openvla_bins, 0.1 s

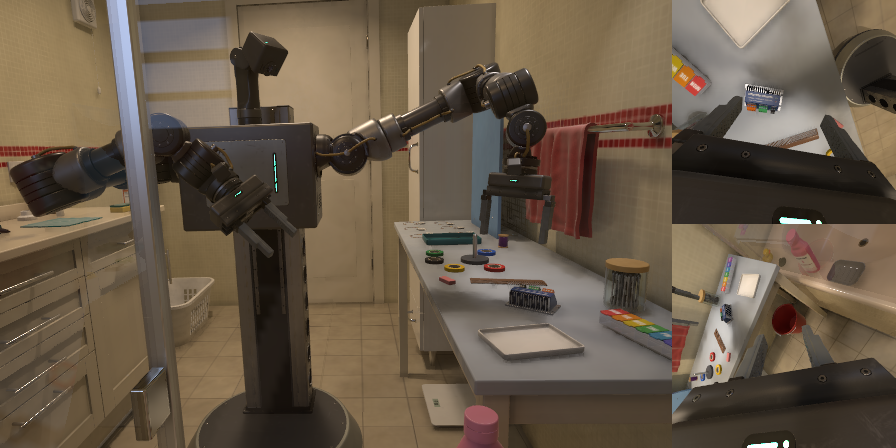R -103 28 768, 73 67 -14, -63 59 -51, 50. L 362 19 878, -7 99 12, -71 -14 69, 110. Camera 337, -4 -99 -17

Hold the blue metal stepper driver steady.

145 133 130 137 143 129 115 133 141 131 139 129 115 255
